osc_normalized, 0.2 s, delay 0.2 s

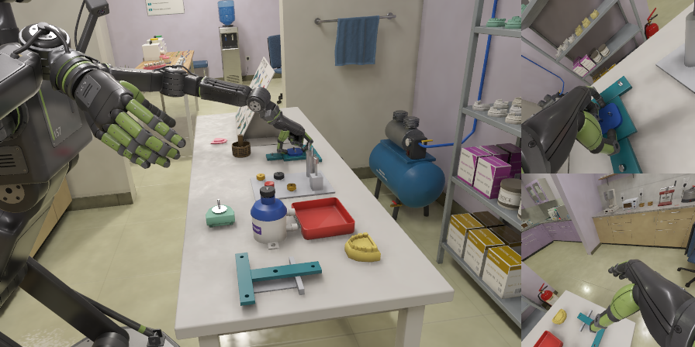R 418 -345 328, 73 18 -66, 24 -97 0, 96, tips 15 -12 123, 21 106 124, 4 106 125, -13 107 122, -28 104 102. L 668 339 11, 2 1 -100, -100 -9 -2, 29, tips 16 -17 107, 16 -78 108, 6 -45 63, -10 -43 56, -22 -42 51. Base. Camera 540 -893 497, 1 91 -41, 100 -3 -6

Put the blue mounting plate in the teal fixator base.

[0.000, 0.000, 0.000, 0.000, 0.000, 0.000, -1.00, 0.000, 0.000, 0.000, 0.000, 0.000, 0.000, 0.000, 0.000, 0.000, 0.000, 0.000, 0.000, 0.000, 0.000, 0.000, -0.001, -0.002, 0.048, 0.000, 0.000, 0.000, 0.30, -0.002, 0.007, 0.005, 0.000, 0.000, 0.000, 0.000, 0.000, 0.000, 0.000, 0.000, 0.000, 0.000, 0.000, 0.000, 0.000, 0.000, 0.000]
